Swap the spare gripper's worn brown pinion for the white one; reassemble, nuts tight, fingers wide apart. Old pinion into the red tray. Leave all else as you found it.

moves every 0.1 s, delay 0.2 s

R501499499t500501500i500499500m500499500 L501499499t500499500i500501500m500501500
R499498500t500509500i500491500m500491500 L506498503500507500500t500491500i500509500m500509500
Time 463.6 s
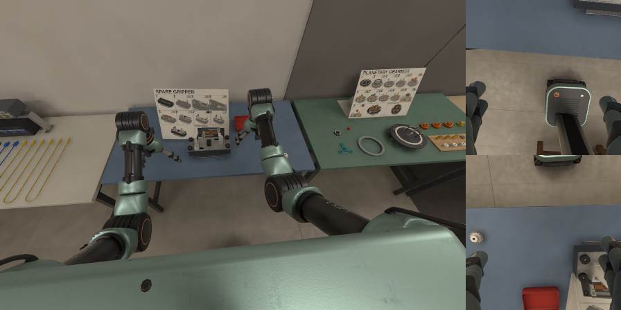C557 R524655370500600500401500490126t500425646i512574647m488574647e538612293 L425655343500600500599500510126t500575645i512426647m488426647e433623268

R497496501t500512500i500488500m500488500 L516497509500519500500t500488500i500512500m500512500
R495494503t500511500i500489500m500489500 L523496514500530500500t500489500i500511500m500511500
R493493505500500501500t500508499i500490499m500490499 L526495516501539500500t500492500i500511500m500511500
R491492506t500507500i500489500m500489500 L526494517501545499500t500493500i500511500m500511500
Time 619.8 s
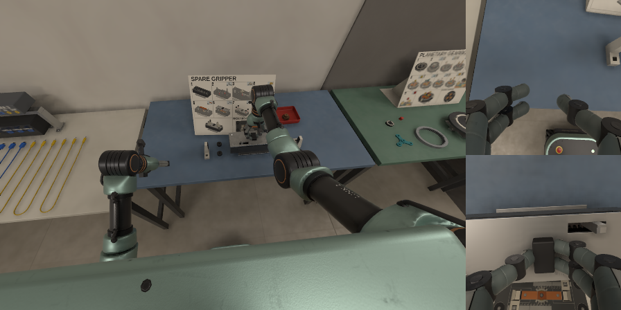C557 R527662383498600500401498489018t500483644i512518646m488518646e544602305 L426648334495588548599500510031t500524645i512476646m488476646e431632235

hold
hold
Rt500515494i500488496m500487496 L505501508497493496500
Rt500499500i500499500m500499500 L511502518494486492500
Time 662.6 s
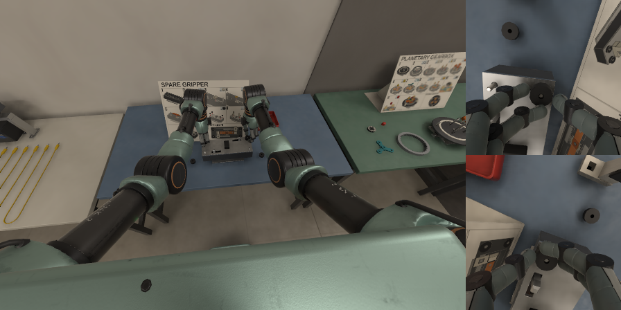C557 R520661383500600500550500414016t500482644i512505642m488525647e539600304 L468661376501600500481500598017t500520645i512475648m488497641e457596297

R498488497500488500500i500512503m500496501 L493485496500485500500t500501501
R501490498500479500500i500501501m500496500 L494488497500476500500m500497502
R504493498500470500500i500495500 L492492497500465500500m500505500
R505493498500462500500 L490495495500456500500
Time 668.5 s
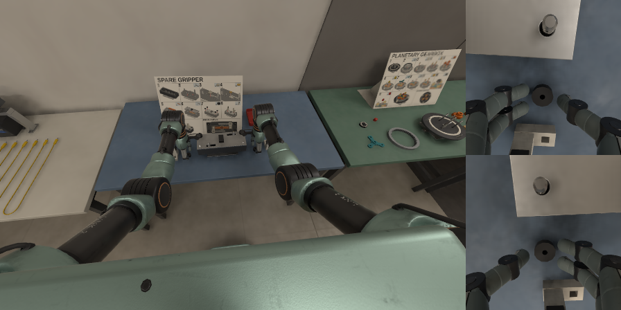C557 R531678377500600500488500599032t500475645i512525647m488524646e546609299 L445678368500600500512500401032t500525646i512476647m488476647e446609288

L500501498
hold
hold
R500499499500501500500t500504500i500496500m500496500 L500498499500501500500t500495500i500504500m500504500
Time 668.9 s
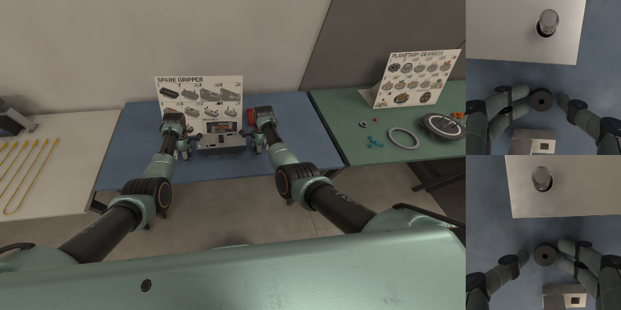C557 R531680377500600500488500599032t500475645i512525647m488524646e546609300 L445680368499600500512500401032t500525646i512476647m488476647e446609288

Rt500507500i500492500m500493500 Li500510500m500510500
R500498499500501500500t500506498i500495499m500495499 Lt500494500i500507500m500507500
Rt500502500i500497500m500498500 L500499499t500494500i500505500m500505500
Rt500501500i500495500m500496500 Lt500495498i500503499m500503499
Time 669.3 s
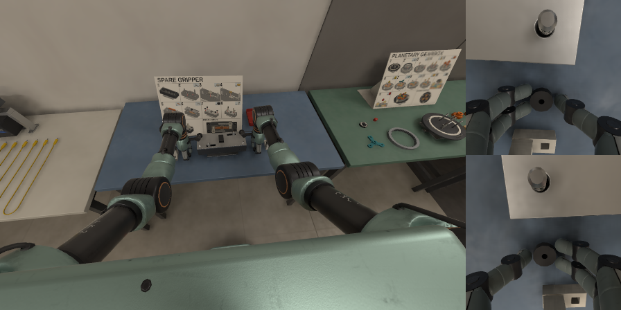C557 R531680378500600500489500599023t500479645i512520647m488520646e546608300 L445680368499600500511500401023t500521646i512481647m488481647e446609289

R500497498t500498501i500501500 L500497499t500486494i500510496m500511496
R500487498i500501500m500496500 L500487499t500478489i500518492m500518492
R500474499t500508498i500494498m500496499 L500475498t500476488i500520491m500520491
R500464499t500518493i500486495m500489495 L501466498i500520491m500519492
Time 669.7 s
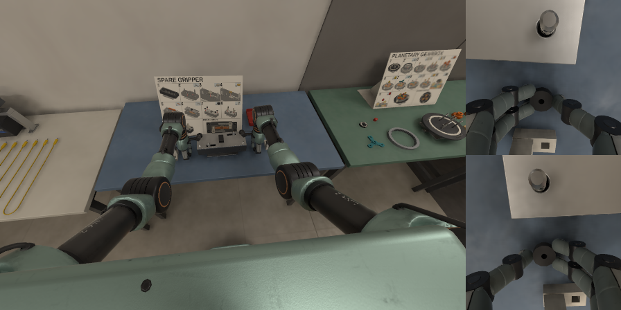C557 R531679377500600500489500599021t500479645i512518647m488517647e546608300 L445679368499600500512500401016t500517645i512483646m488484646e446609289

R499463498500499500500t500524489i500480493m500484493 L501463498i500520492m500518493
R498471498500494500500t500498502i500501501m500501501 L501470499500496500500
R498479499500488500500t500496503i500502502m500502502 L502479500500490500500
R498487499500483500500t500489506i500508504m500508504 L502487500500486500500
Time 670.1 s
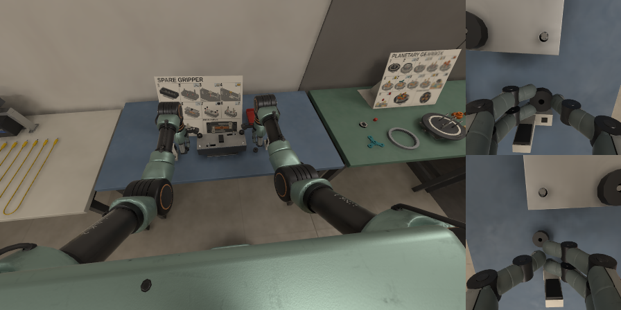C557 R531665377500600500488500599000t500497639i512505642m488505642e545610299 L445665368500600500512500401014t500516644i512484646m488485646e447610288

R498494499500488500500 L501493499500490500500
hold
hold
R500500498t500498500i500502500m500502500
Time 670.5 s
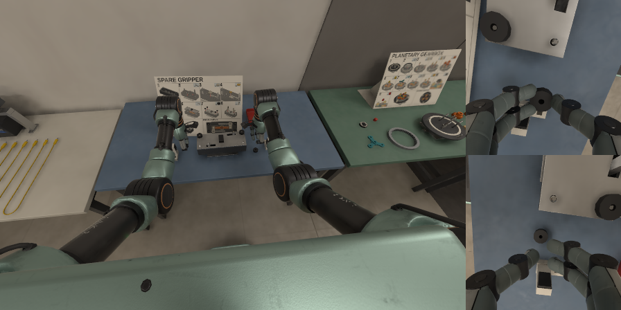C557 R530661377500600500470500595009t500486645i512513646m488513646e544609298 L445661368500600500527500404014t500516644i512484646m488485646e448609288

R501507498500503500500t500490500i500510500m500510500
R502516497500507500500t500490500i500510500m500510500
R502523496500509500500 L500498499
R502526496500510500500i500504500
R502522496500509500500
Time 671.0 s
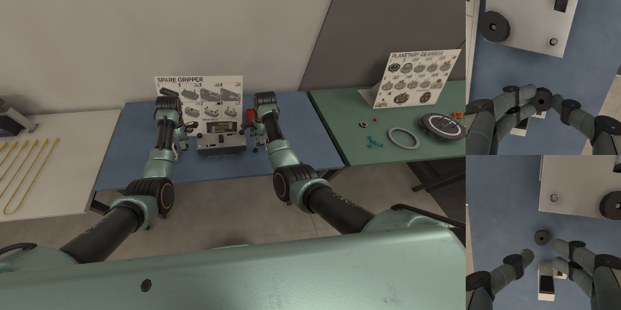C557 R530664377500600500475500597024t500478645i512520646m488520646e544610298 L445661368500600500527500404014t500516644i512484646m488485646e448610288

R501515497500508500500
R500507498
R500501499
hold
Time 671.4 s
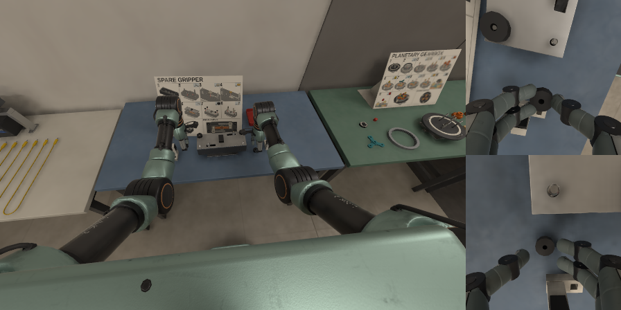C557 R531674376500600499488501599031t500475645i512523646m488523646e545610297 L445661368500600500527500404014t500516644i512484646m488485646e448609288

hold
R500504499
R501509499501499500500
R501510499
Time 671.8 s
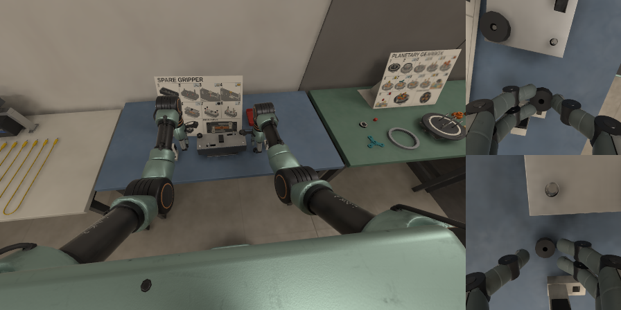C557 R531675376500600500489500599031t500475645i512524646m488523646e545611297 L445661368500600500527500404014t500516644i512484646m488485646e448609288

R500509498
hold
R500500499
hold
